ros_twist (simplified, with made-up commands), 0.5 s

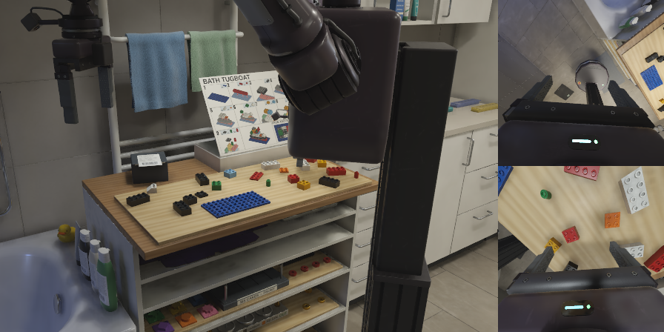R 176 -581 84, 2 11 -99, 21 -97 -11, 110. L 470 208 424, 0 0 -100, 0 -100 0, 110. Base. Camera 29 937 618, 19 -92 -35, -98 -21 1

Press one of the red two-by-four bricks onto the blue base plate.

right_twist: {linear: {x: -0.199, y: -0.082, z: 0.027}, angular: {x: -0.14, y: 0.00, z: 0.16}}
right_gripper: {position: 0.110}
left_twist: {linear: {x: 0.000, y: 0.000, z: 0.000}, angular: {x: 0.00, y: 0.00, z: 0.00}}
left_gripper: {position: 0.110}
cmd_vel: {linear: {x: 0.000, y: 0.000}, angular: {z: 0.000}}
